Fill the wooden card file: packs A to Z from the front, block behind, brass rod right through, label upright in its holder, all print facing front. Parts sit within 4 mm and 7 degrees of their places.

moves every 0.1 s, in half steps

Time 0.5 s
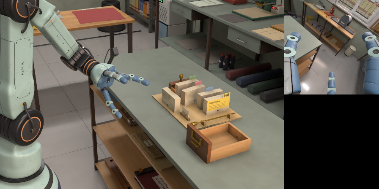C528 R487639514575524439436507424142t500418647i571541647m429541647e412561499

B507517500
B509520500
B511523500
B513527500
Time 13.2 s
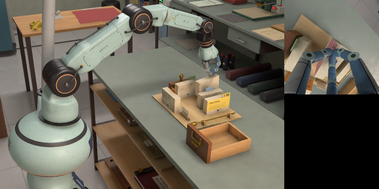C528 R583685662524596511553496415000t500492646i505505644m495505644e494608614

R497398497497500503500
R495406481496492505500
R492422459498482506500
R489452436498474504500
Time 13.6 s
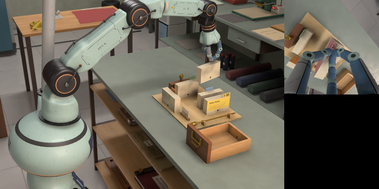C528 R582667656521597512561496421000t500492646i505505644m495505644e491602611

R485484419498466504500
R485500415499464506500
R485502415499464506500
R484502417498464504500
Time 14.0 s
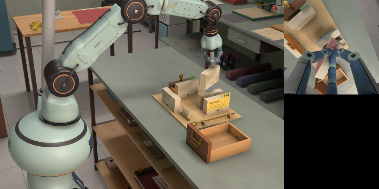C528 R578667638514598516580498440000t500492646i505505644m495505644e488593601

R482500416498462504500
R482500416500462504500
R485502415500464504500
R486502413500464504500
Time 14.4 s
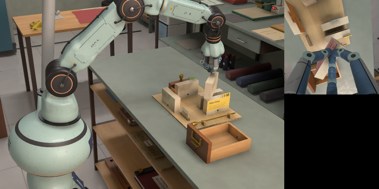C528 R574667619507598520593501464000t500492646i505505644m495505644e486588591

R485500415501464503500
R483502414501462503500
R483502414501462503500
R482502416503462503500
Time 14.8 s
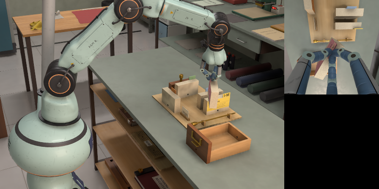C528 R570667601499597523600503492000t500492646i505505644m495505644e486587583

R482502416503464503500
R485502415504464502500
R484502417504464502500
R484502417504464502500
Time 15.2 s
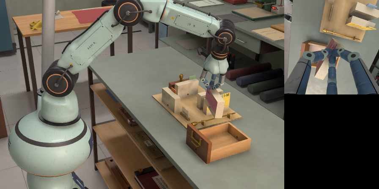C528 R566668583492596526598503519000t500492646i505505644m495505644e487588575

R485502415504464502500
R483508414504468502500
R482516416502474501500
R488518433502486501500
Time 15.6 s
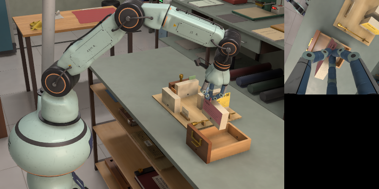C528 R562670564485595527592503540000t500492646i505505644m495505644e489590567

R491516455499494502500
R494510478
hold
hold
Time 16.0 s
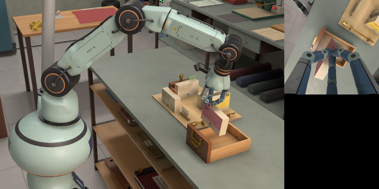C528 R561672560484595526591504541000t500492646i505505644m495505644e490592564

hold
R490508502499500506500
R481520505499498513500
R483538504497498512500
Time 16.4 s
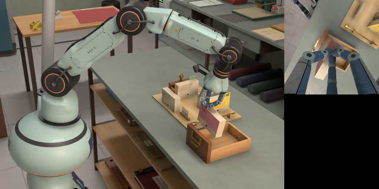C528 R559675561479594526590509542000t500492646i505505644m495505644e491593565

R490550502497498507500
R494548499498500506500
R496536498
R497528497
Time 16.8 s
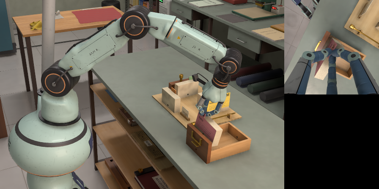C528 R557685561475594524590513542000t500492646i505505644m495505644e493596565

R500520496
R501516494
R502514496499500502500
R501516498497500503500
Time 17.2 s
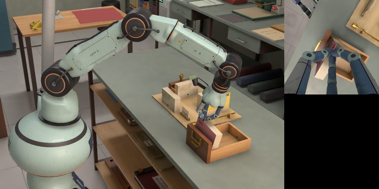C528 R557689560474594524590514542000t500492646i505505644m495505644e495598564

R501518503494498504500
R500520509490498502500
R499524513486500503500
R496526514484500502500
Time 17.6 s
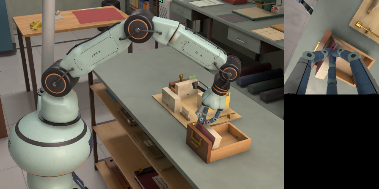C528 R557694561472595516589519541000t500492646i505505644m495505644e497600566

R497526512485500504500
R498518506489500506500
R497514501492500509500
R498510499
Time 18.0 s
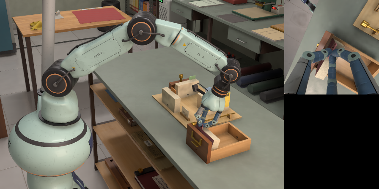C528 R556698562467594509588527540000t500492646i505505644m495505645e499603569

R497510501498500504500
Rm527482475
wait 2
Rt500514492i485490489m515490489
Rt500501500i499500500m501500500
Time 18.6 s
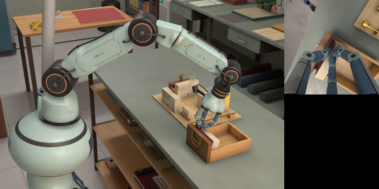C528 R556699562466594509587528540000t500492646i505505645m495505645e500604569

Rt500498500i502501500m498501500
Rt500497500i503502500m498502500
R500500500t500498499
hold
hold
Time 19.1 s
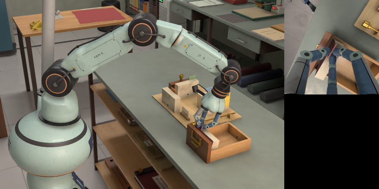C528 R556699562466594509587528540006t500488646i508507645m492507645e500604569

R496496498t500499500i501500500m498500500
R493492497i502500501
R489494495t500498500i503500501m497500501
R487496494i502500501
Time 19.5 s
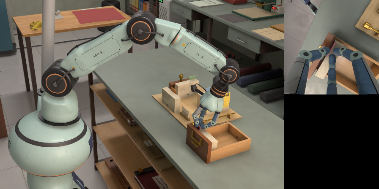C528 R554698562466594509587528540009t500486646i510507646m490507645e498602569

R492492494
R493486495
R494480498i501500500m499500500
R497470503500502500500t500496501i504502501m495502501
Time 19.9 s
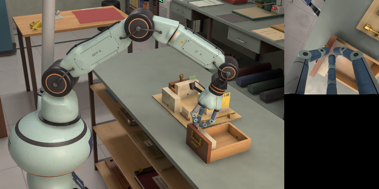C528 R553694561466594509588528539011t500486646i511507646m489507646e497600569

R503456519500510496500i505502501
R510450537498522488500
R518466564497538481500t500499500
R523488587495552476500
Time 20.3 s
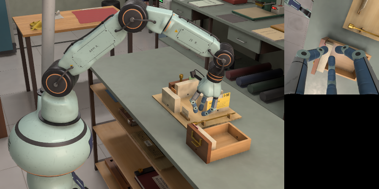C528 R556686572479597513596519519020t500482647i515509647m485509647e491592572

R526498596495558476500
R527498599497558477500
R528500602499560478500
R530500602500560480500
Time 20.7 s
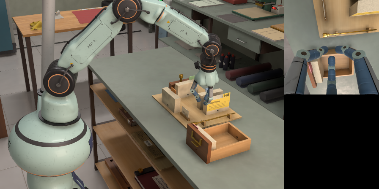C528 R562687593501599514597503474020t500482647i516509647m485509647e485586581

R530498602501560483500
R529500604505560485500
R529500604506560487500
R528500602508560491500
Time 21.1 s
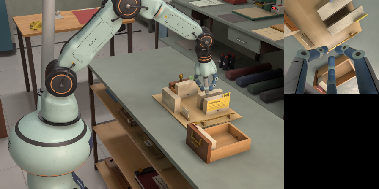C528 R569686615516598512575495434020t500482647i516509647m485509647e484586590

R530502602509558493500
R529504600511556494500
R526512594512546497500
R524520585510534498500
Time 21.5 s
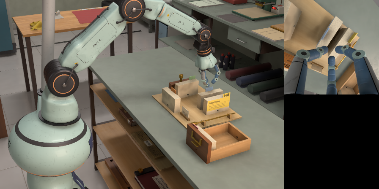C528 R576688636523597511546499411020t500482647i516509647m485509647e487591600

R520524563505518498500
R513522541503506499500
R505514519
hold
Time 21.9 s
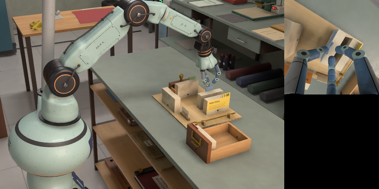C528 R578692644524596511541500409020t500482647i516509647m485509647e490597605

hold
hold
R502516501
R503534499t500505500i495497500m505497500
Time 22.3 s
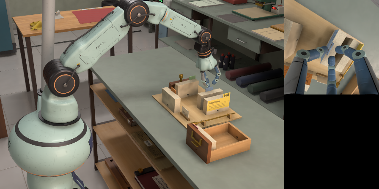C528 R578694644524596511541500409020t500482647i516509647m485509647e490598605

R501538498
R498534499t500505500i495497500
R500518500t500505500i495497500m505497500
R500506500t500505500i495497500m505497500
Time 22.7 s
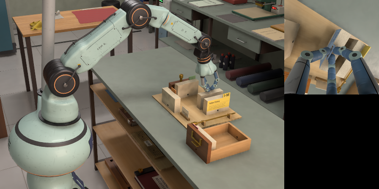C528 R578700644525596511541500409007t500489647i510506647m490506647e492600606

Rt500505500i494497500m505497500
Rt500500499i499499499m506496499
Rt500511494i487491491m513491491
Rt500521487i476484480m524485480
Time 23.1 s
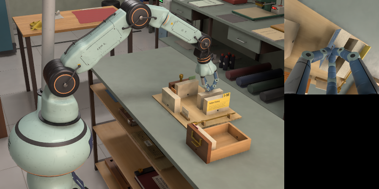C528 R578700644525596511541500409001t500490647i507504647m495504647e492600606

Rt500528480i468481470m530481470
Rt500527481i469482471
R500496500t500526482
R500482500
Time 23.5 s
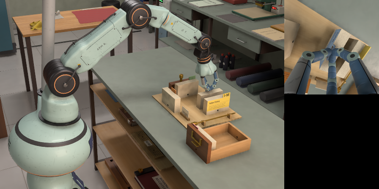C528 R578700644524596511541500409000t500492646i506504646m496504646e492600606

R500464500498500499500
R500444500496500498500
R498424499
R498408499
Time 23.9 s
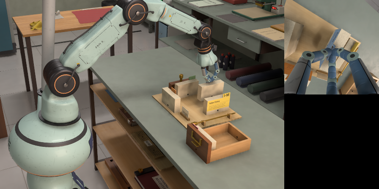C528 R578686644525596510541499409000t500492646i506504646m496504646e489596605

R499400497498498499500
R496404483496490498500
R494418463496480500500
R491450431495462502500
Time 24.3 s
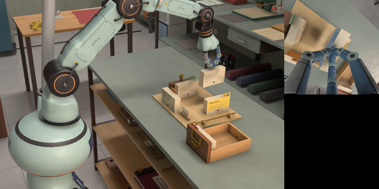C528 R577667638525596511551496414000t500492646i506504646m496504646e484589601

R487484405492448503500
R485502393491442505500
R486504396492442503500
R485504395494440504500
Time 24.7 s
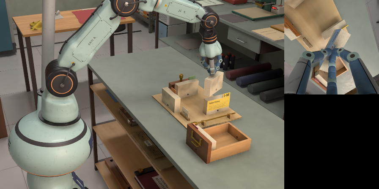C528 R574667616517597515582494444000t500492646i506504646m496504646e481584591

R484504397494440504500
R485506395495440502500
R485504395495440502500
R484504397495440502500
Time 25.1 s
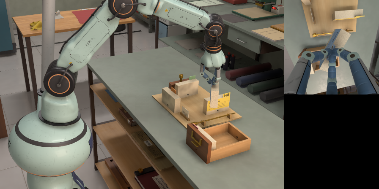C528 R570668593508598517599494486000t500492646i506504646m496504646e481583582

R485504395497440501500
R486504396497440501500
R486506398497442501500
R485512404499452502500
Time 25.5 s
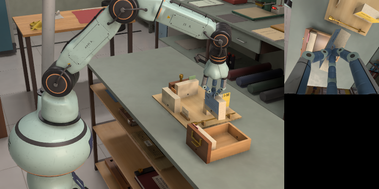C528 R566670571500598519596495529000t500492646i506504646m496504646e483585573

R487516414499466502500
R490518432498480499500
R491516455498492499500
R496510479
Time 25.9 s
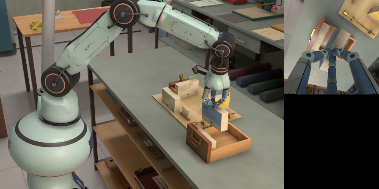C528 R564673558497598518591495541000t500492646i506504646m496504646e485587567

hold
R500500500
hold
R498502499
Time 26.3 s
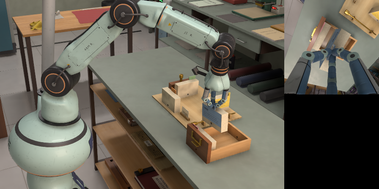C528 R564674558497598518591495541000t500492646i506504646m496504646e485587566

R498516499499502502500
R496534500
R496546500497502501500
R497548501
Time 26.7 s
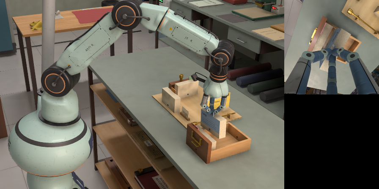C528 R563682557496598517592497539000t500492646i506504646m496504646e487588566

R500542500
R498532499
R497522501500500500500
R497516503
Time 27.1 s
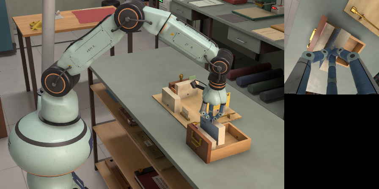C528 R563688558496598517592497539000t500492646i506504646m496504646e489591566

R496514505
R496512505
R499514502502500501500
R502516496504500502500
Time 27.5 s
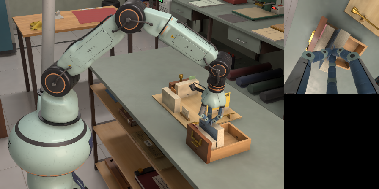C528 R562692558496598518592497539000t500492646i506504646m496504646e490591566

R501522492507500505500
R503524488510500507500
R503526488510500507500
R503522488508500506500
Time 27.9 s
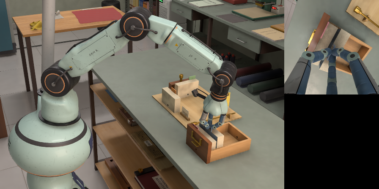C528 R563697556491597524592499539000t500492646i506504646m496504646e494597563

R499516493506500502500
R493512495
R494508498
R496508498
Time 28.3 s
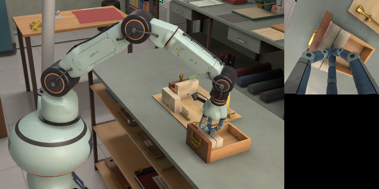C528 R562700555491596526592499539000t500492646i506504646m496504646e495599561

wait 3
Rt500514492i483490488m516490488
Rt500500501i499500500m501500500
Rt500498500i502501500m498501500
Rt500496500i503501500m497501500
Rt500493499i506502499m493503499
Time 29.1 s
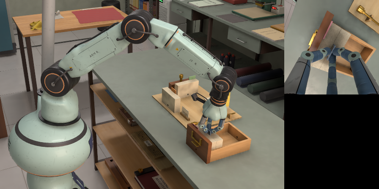C528 R562700555491596526592499539004t500489646i508506646m493506646e495599561

R500500500t500493500i506502500m493502500
Rt500497500m493502500
R500496500m496501501
R500478500
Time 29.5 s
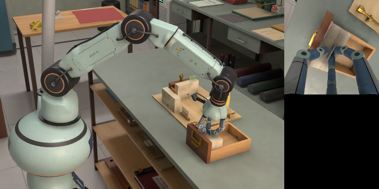C528 R562700555491596526592499539016t500483646i513508646m486508646e495599561

R501458503500498500500t500499500i502501500m498501500
R506444520496488494500
R517442542493474486500
R524462565490460478500
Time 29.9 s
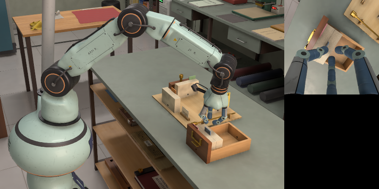C528 R564689559493597522587495548019t500483646i515509646m485509646e491593565

R531486579486452472500
R534496587487446470500
R532498586486446472500
R532498586485446474500
